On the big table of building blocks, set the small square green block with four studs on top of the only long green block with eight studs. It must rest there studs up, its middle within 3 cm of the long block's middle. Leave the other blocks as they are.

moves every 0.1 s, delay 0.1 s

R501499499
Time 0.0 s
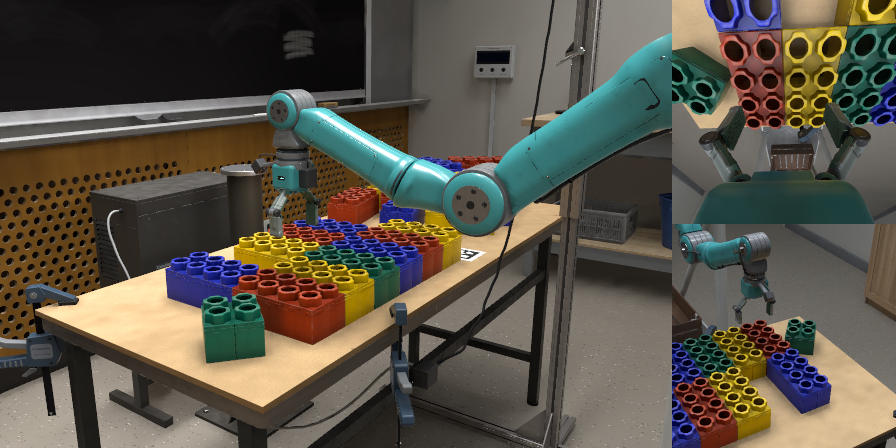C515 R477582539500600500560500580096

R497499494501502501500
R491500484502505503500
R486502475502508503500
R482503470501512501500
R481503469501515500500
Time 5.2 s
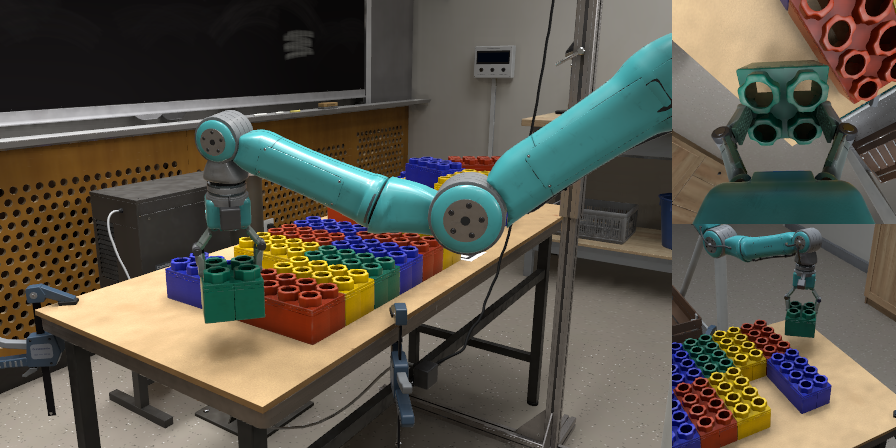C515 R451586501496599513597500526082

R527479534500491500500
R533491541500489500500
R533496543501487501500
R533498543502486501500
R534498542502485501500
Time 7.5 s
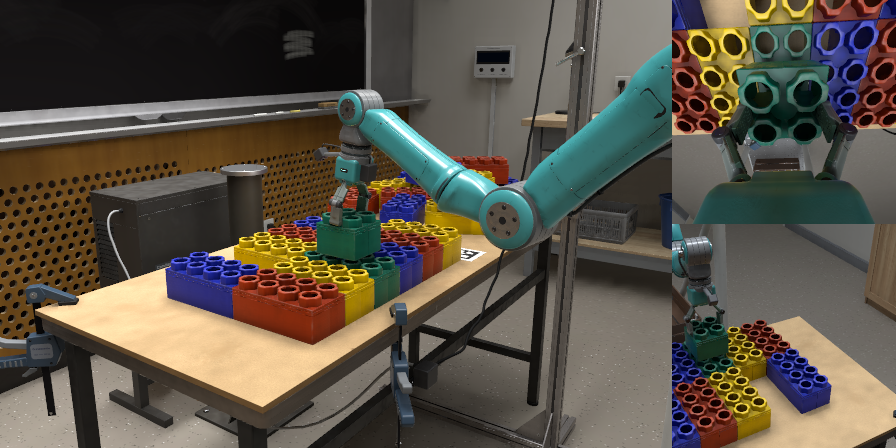C515 R504583567490599508560500580082

hold
hold
hold
R500499500
R500501500
R501503500500500499500
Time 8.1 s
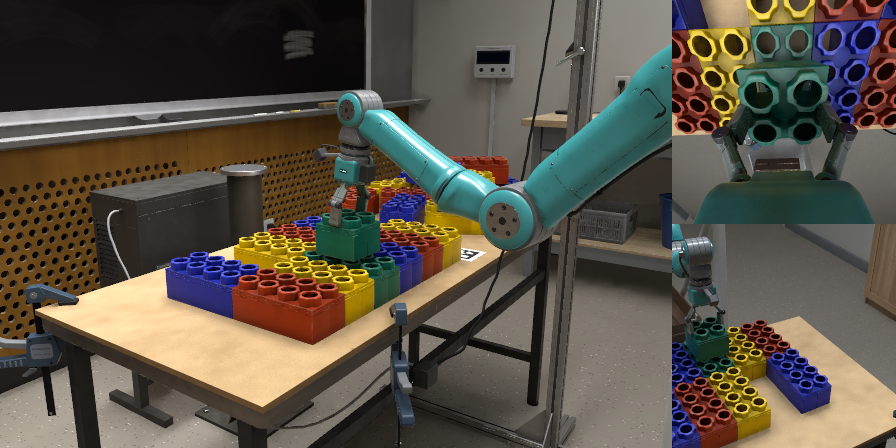C515 R504583567490599508560500580082

R501505500
R500504500
R501504499
R501504499
R501504499
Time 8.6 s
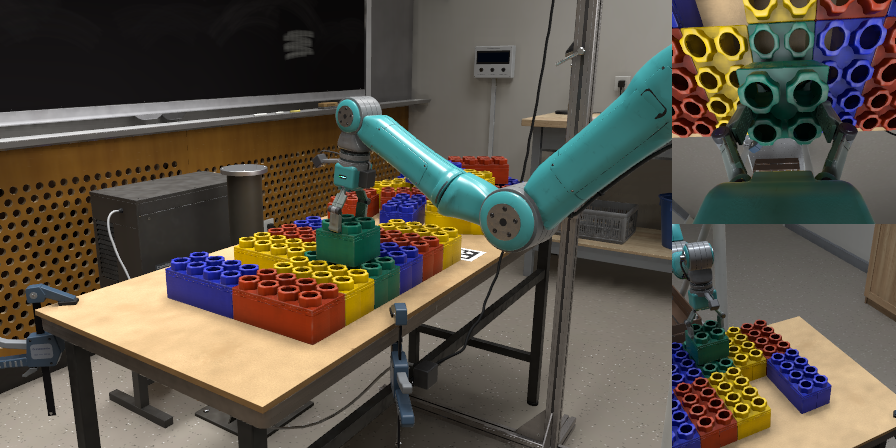C515 R504587567491599508560499580082

R501503500
R500504500
R500504500
R501504499
R501504499
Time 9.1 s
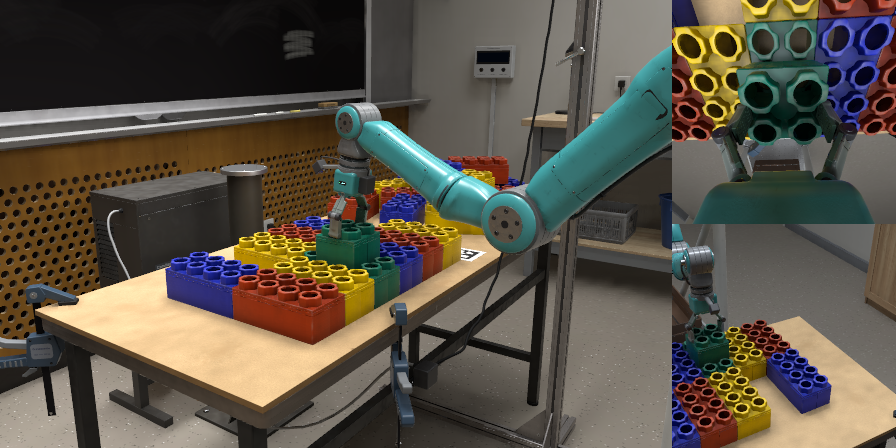C515 R504590567491599508560499580082

R501503499
R501498499
hold
hold
hold
hold
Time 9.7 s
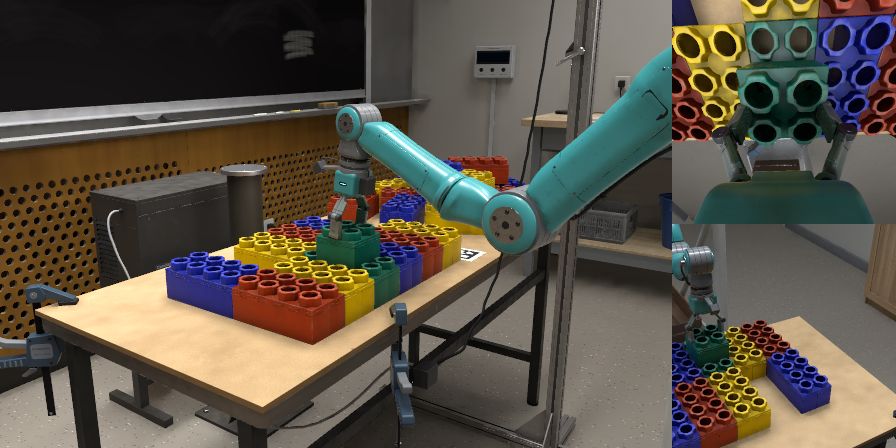C515 R504590567491599508560499580082

hold
R500499500500500500514
hold
hold
R501499499
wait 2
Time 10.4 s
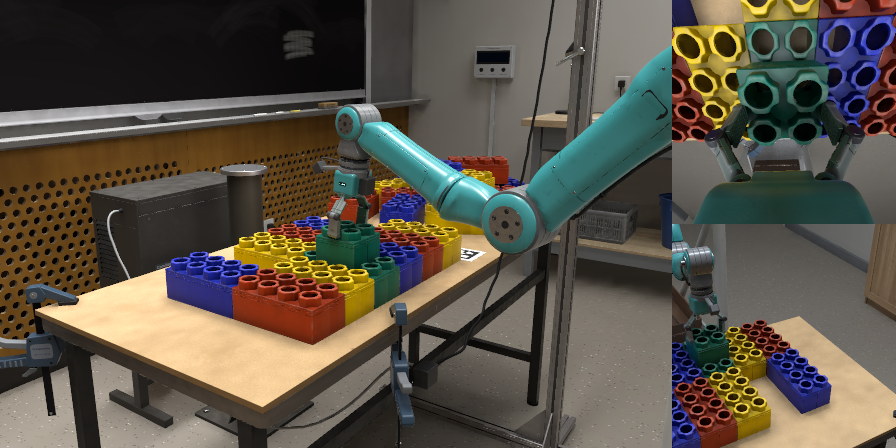C515 R504590567491599508560499580095

R501498500
R501492500
R501485499
R500477499502499502500
R500470500504499504500
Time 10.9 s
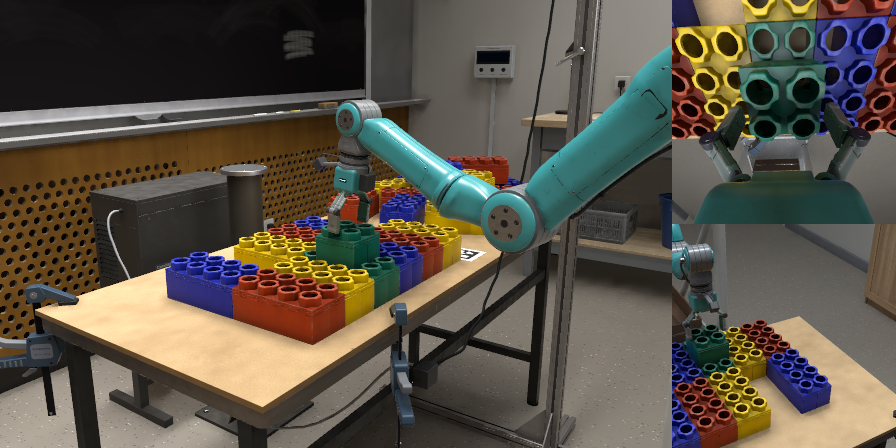C515 R504587567491599508560499580096

R501467500504500505500
R500467500504500504500
R500473500504500504500
R500480500503500503500
R501489500502500502500
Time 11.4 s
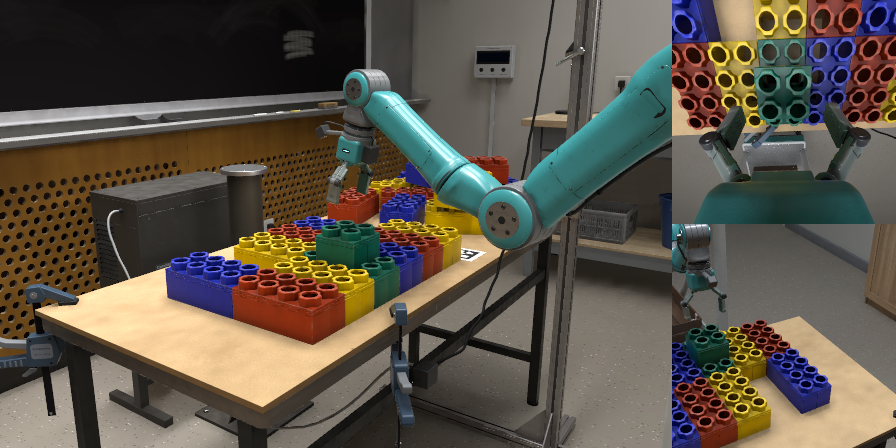C515 R503571567483597516560498580096

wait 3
R501499499
hold
hold
R502499500
hold
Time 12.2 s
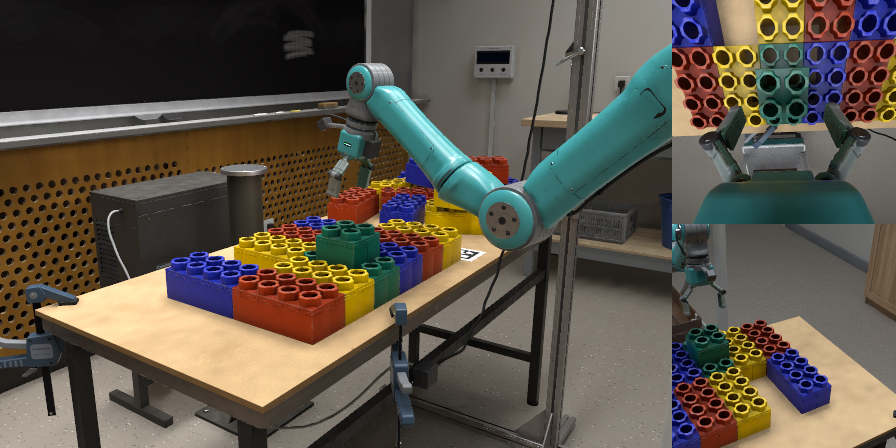C515 R504569567481597517560497580096

hold
hold
hold
hold
hold
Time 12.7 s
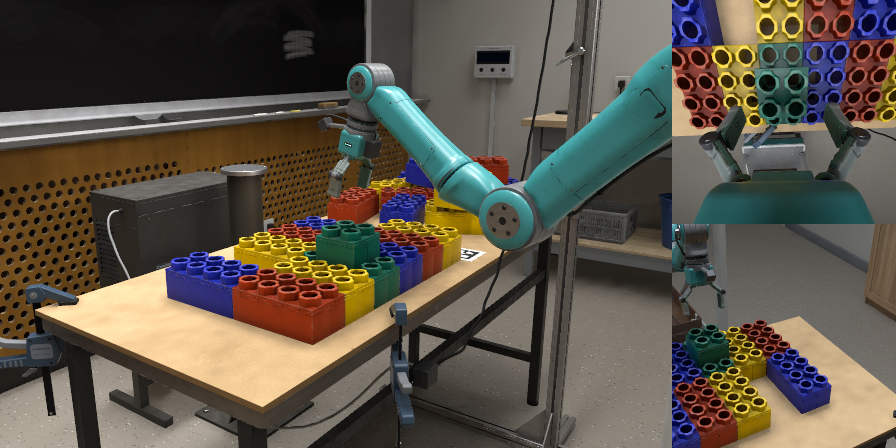C515 R504569567481597517560497580096

hold
hold
hold
hold
hold
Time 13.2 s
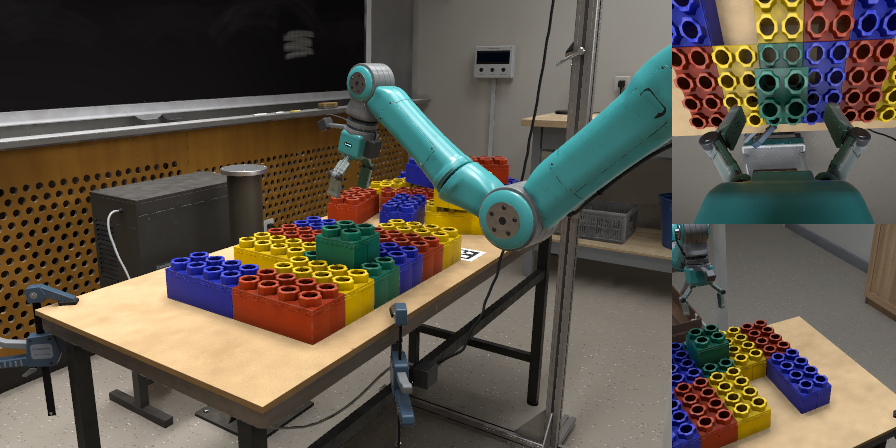C515 R504569567481597517560497580096

done
